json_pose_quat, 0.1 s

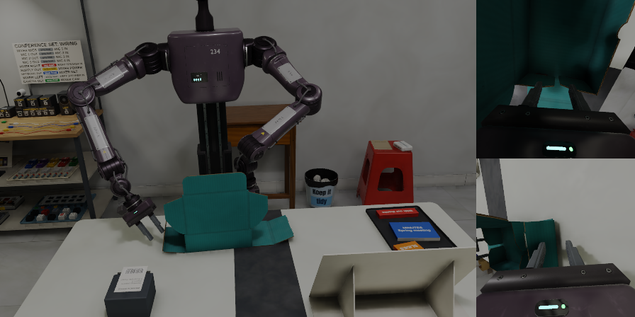R 435 -228 55, 23 53 -82, 2 -84 -54, 40. L 408 110 84, 0 0 -100, -100 -9 0, 54. Base. Camera 1690 23 846, -92 4 -38, 7 100 -4
{"right": {"position": [0.435, -0.228, 0.055], "rotation": [0.279, -0.953, 0.023, -0.116], "gripper": 0.040}, "left": {"position": [0.408, 0.110, 0.084], "rotation": [0.000, -0.737, 0.676, 0.000], "gripper": 0.054}, "base": [0.000, 0.000, 0.000]}

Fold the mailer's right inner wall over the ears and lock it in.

{"right": {"position": [0.437, -0.202, 0.069], "rotation": [0.304, -0.944, 0.028, -0.125], "gripper": 0.060}, "left": {"position": [0.406, 0.112, 0.074], "rotation": [-0.003, -0.737, 0.676, 0.002], "gripper": 0.056}}
